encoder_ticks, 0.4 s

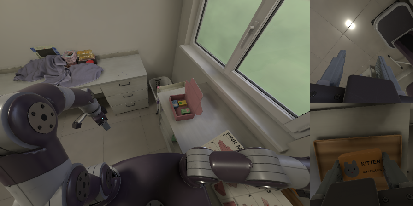R joints 106 59 16 56 12 37 -40, -73 -753 121, 6 -25 -97, -97 -26 0, 73. L joints 8 -8 29 115 0 44 -57, 336 226 295, 0 1 -100, -77 -64 -1, 60. Torso joints 721. Base. Camera 14 -13 840, 62 -9 -78, -14 -99 0
3255,2714,2229,2681,2190,2474,1591,73,2136,1954,2377,3358,2043,2549,1394,60,721,0,0,2048

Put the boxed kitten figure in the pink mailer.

3150,2439,2298,2925,2150,2433,1736,71,2135,1953,2376,3358,2044,2550,1395,60,721,0,0,2048
